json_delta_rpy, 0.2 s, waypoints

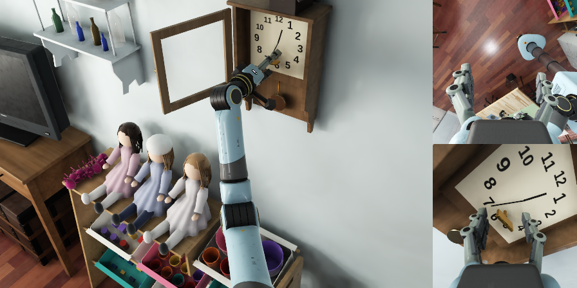R 731 -433 1705, 71 -71 0, -37 -37 85, 62. L 276 504 1620, 0 0 -100, 0 -100 0, 104. Camera -345 -144 2304, 77 -8 -63, -15 -99 -6

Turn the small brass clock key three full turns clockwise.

{"right": {"position": {"x": -0.8, "y": -0.1, "z": 0.5}, "rotation": {"roll": -17.5, "pitch": 16.7, "yaw": -3.1}, "grip": 0.21}, "left": {"position": {"x": -0.1, "y": 0.1, "z": 0.0}}}
